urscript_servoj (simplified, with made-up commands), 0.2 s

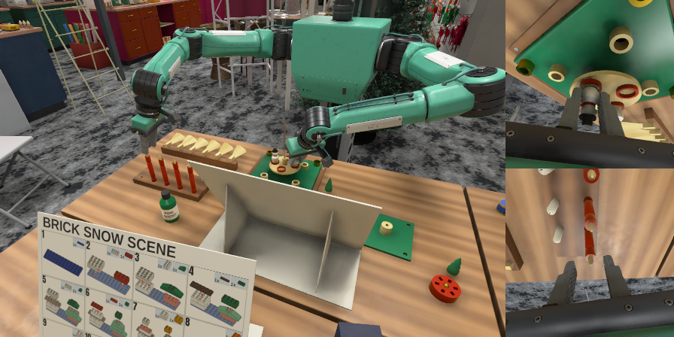R joints 98 35 -103 64 -95 88 -79, 763 -358 159, 8 -24 -97, 95 31 0, 36. L joints 93 32 -106 102 118 -62 -69, 503 37 84, -31 -39 -87, 79 -61 0, 22. Torso joints 526. Base. Camera 1243 337 606, -69 -44 -57, -52 85 -3
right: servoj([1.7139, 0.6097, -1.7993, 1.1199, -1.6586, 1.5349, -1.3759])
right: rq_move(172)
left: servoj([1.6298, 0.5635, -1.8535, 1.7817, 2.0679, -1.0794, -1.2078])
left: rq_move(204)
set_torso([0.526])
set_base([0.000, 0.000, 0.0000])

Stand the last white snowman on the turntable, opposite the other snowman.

left: servoj([1.6250, 0.5629, -1.8550, 1.7810, 2.0626, -1.0756, -1.2082])
left: rq_move(255)
set_base([0.000, 0.000, -0.0001])
